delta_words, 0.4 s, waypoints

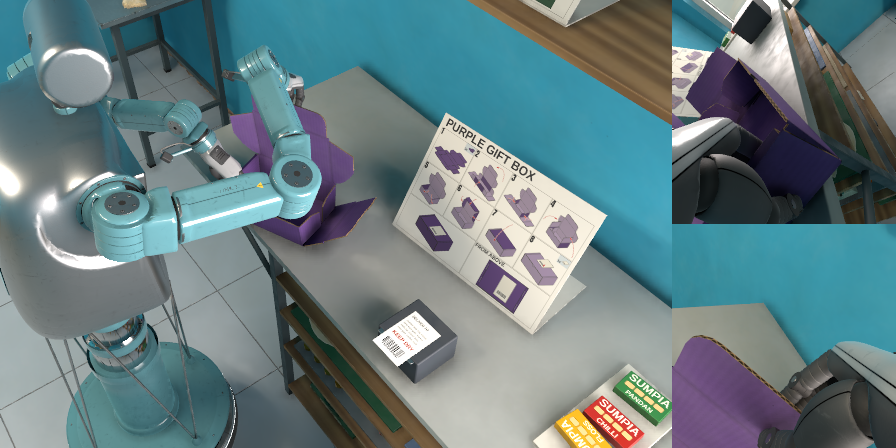R -117 1043 1283, -1 100 -1, 54 1 84, 1, tips 17 37 124, 23 52 125, 6 53 126. L -266 1263 1261, 10 98 14, -84 1 54, 3, tips 16 -47 122, 21 -65 125, 5 -66 123. Base. Camera 2091, -1 74 67, 100 1 0

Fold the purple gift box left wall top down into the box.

R up 37 tipaway 0 open 24t499490500i499515501m499514500 L right 0 tipaway 0 close 3t503470482i498527489m500507498 B500500500
